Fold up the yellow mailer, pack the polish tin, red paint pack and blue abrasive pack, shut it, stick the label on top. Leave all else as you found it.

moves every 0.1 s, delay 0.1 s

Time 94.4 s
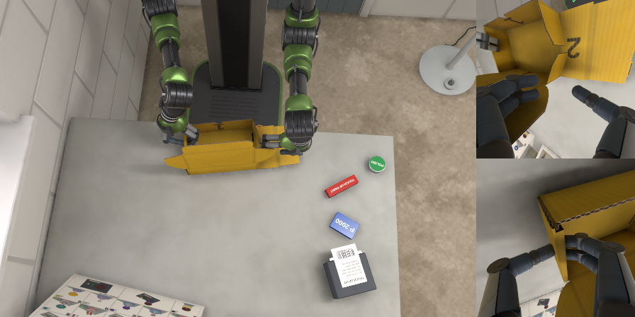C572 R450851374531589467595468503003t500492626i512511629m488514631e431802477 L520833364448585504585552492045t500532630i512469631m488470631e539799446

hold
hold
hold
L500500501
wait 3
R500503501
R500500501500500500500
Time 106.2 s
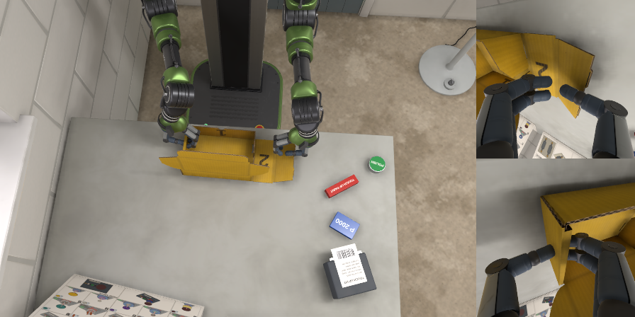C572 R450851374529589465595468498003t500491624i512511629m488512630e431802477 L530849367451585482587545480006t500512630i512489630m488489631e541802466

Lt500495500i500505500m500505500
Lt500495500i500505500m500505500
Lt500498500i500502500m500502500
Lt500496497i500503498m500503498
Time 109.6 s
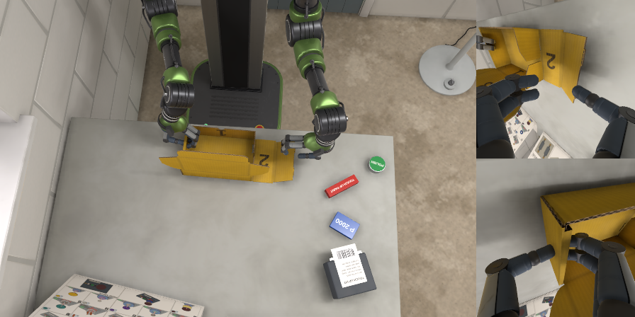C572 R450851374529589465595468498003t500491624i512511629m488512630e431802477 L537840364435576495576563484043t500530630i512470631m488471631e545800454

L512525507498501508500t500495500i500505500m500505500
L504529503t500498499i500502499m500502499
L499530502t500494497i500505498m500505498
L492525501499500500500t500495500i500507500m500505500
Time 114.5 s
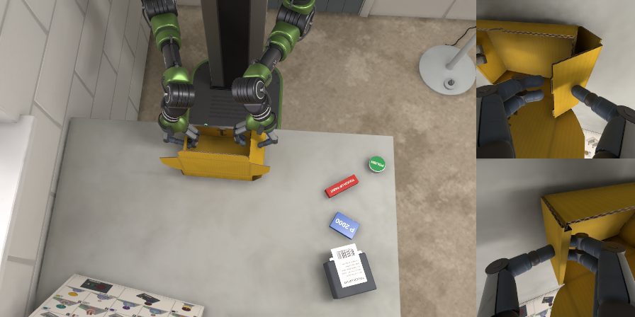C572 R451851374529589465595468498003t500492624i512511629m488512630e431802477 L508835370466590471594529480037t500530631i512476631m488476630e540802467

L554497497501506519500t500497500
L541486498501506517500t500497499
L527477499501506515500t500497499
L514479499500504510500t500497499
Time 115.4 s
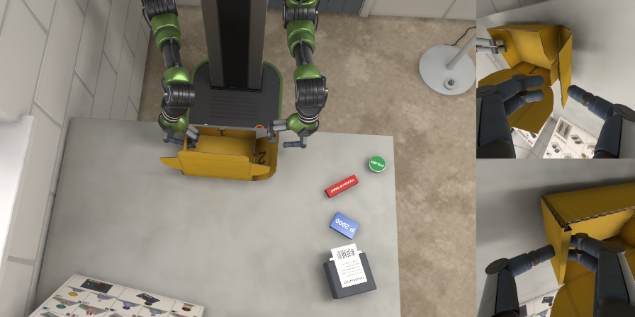C572 R451851374529589465595468498003t500492624i512511629m488512630e431802477 L524829369442578477581552473032t500525630i512476631m488476630e541802468

L533516492515504517500
L534525491517506524500
L519530494514506524500
L500536498510505523500
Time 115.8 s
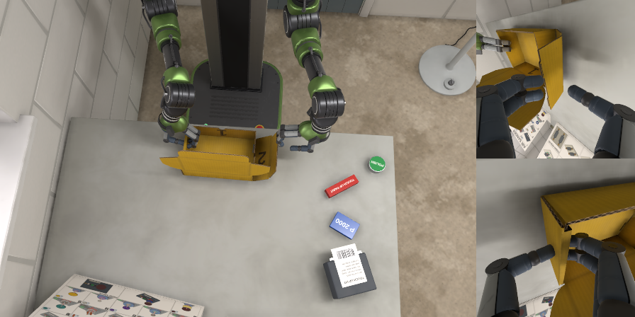C572 R451851374529589465595468498003t500492624i512511629m488512630e431802477 L532834367427568491568571478033t500526630i512475631m488475631e544801457

L486536501507504520500t500504500i500496500m500496500
L473524503504502514500
L465507504m500496500
L460494504
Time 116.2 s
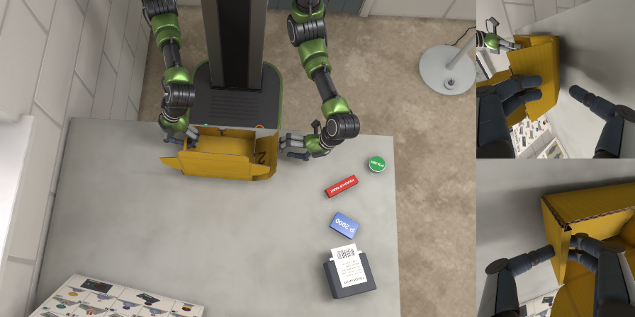C572 R451851374529589465595468498003t500492624i512511629m488512630e431802477 L527844367413550500549585482040t500529630i512472631m488472631e545800454

L458488504
L456490504
L454494505499500499500
L460504504498499493500i500499500
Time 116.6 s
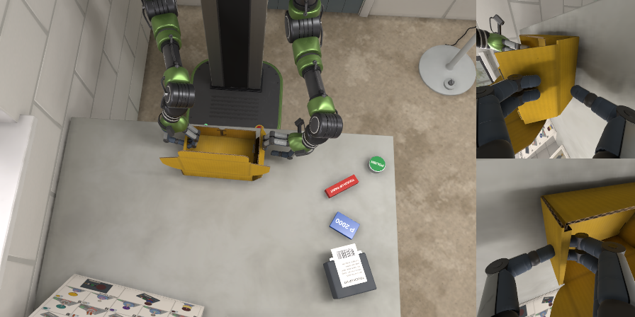C572 R451851374529589465595468498003t500492624i512511629m488512630e431802477 L513841368413550500549585482041t500530630i512472630m488471631e542801457

L469513504496498485500t500499499i500500501
L481517503494496475500t500496498i500502499m500502499
L489516503492494469500t500492497i500505499m500505498
L495516504491493469500t500496499i500503500m500503499
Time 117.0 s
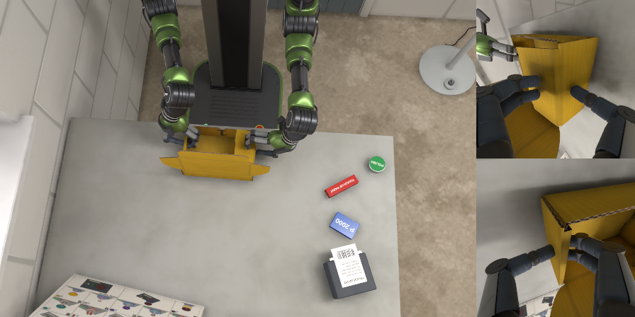C572 R451851374529589465595468498003t500492624i512511629m488512630e431802477 L503845369425565495565573480039t500528629i512472629m488472630e540802462

L497518507490493473500t500499500
L499519506492494477500
L500517504495495480500t500499501i500504500m500501501
L502514500497496484500
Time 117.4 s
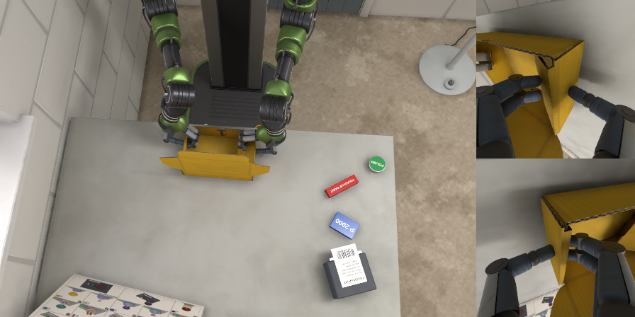C572 R451851374529589465595468498003t500492624i512511629m488512630e431802477 L503851370450584482586547480035t500526628i512473630m488474629e540802466

L503511499499497488500t500498500m500502500
L503509499499498493500t500497499i500504499m500503499
L503508499500499497500t500496499m500503499
L504507499500500501500t500496499i500504500m500503500
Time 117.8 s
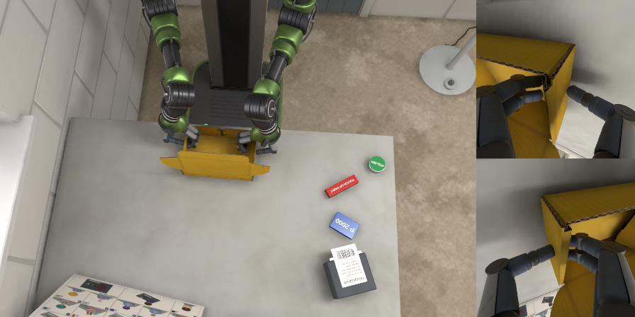C572 R451851374529589465595468498003t500492624i512511629m488512630e431802477 L503855370462590479592535482030t500523628i512476629m488476630e539802465

L504506499500501503500t500496499i500504500m500503500
L504505500500501505500t500496499i500505500m500504500
L503504500500501505500t500496499i500507499m500504499
L503503500501501504500t500496499i500507499m500505499
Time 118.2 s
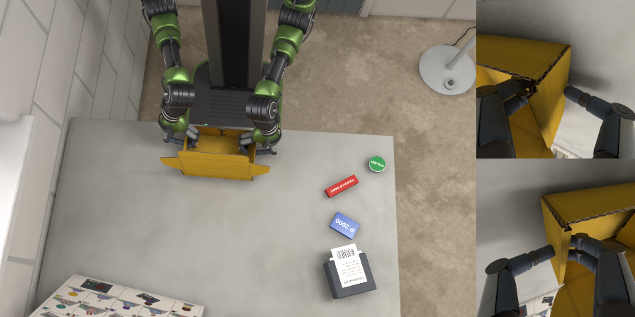C572 R451851374529589465595468498003t500492624i512511629m488512630e431802477 L504857370459589479591538481024t500519627i512476630m488478630e540802466

Lt500496499i500508498m500506498
L503503500500500498500t500496499i500509498m500507498
L504504499499499494500m500507498
L503504499499497490500t500496498i500510497m500507497
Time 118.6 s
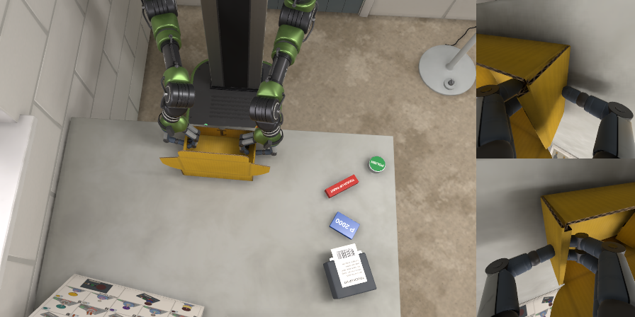C572 R451851374529589465595468498003t500492624i512511629m488512630e431802477 L504857370458588480590539481019t500516626i512478630m488480629e540802466

L502503499499497489500t500495498i500510497m500508497
L502503499499497492500t500495498
L502502499t500495498i500508498m500507499
Lt500494498i500508498m500507499
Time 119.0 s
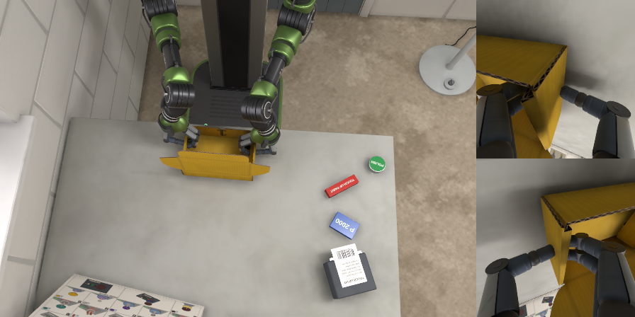C572 R451851374529589465595468498003t500492624i512511629m488512630e431802477 L505858370468592477594529484013t500513625i512483629m488484628e539802465

Lt500494498i500508498m500507499
Lt500493498i500509498m500508498
Lt500493496i500509497m500508497
Lt500492496i500510497m500509497
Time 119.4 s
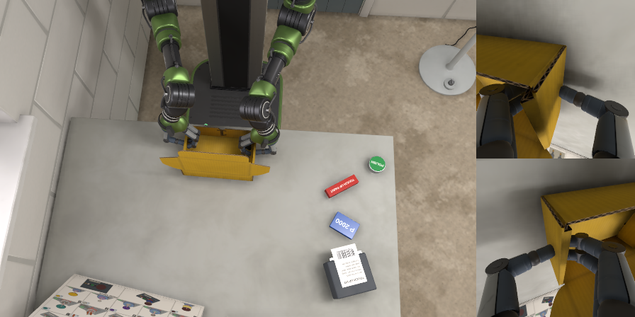C572 R451851374529589465595468498003t500492624i512511629m488512630e431802477 L505858370469592477595528484009t500512626i512485629m488485629e539802465

Lt500491495i500510496m500509496
Lm500509496
Lt500490495i500510496m500509496
Lm500510496
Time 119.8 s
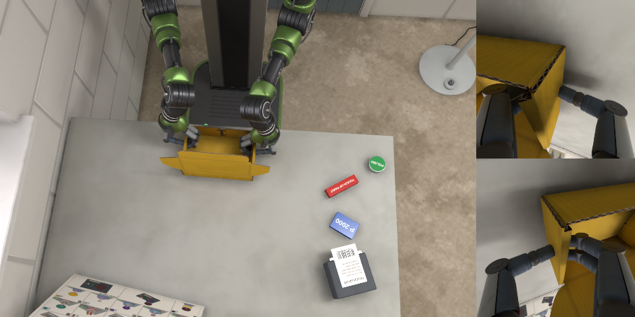C572 R451851374529589465595468498003t500492624i512511629m488512630e431802477 L506858370469592477595528484007t500511625i512487629m488487628e539802465

hold
Lt500489494i500511496m500511496
hold
Lt500488493i500511495m500511495
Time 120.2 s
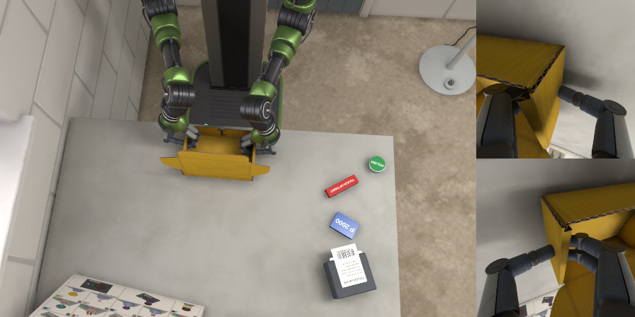C572 R451851374529589465595468498003t500492624i512511629m488512630e431802477 L506858370469592477595528484004t500510626i512488629m488488629e539802465

hold
Lt500487492i500511494m500511494
hold
R501504501
R500501501500500500500t500510495i500489495m500488494
Rt500504498i500495498m500495498
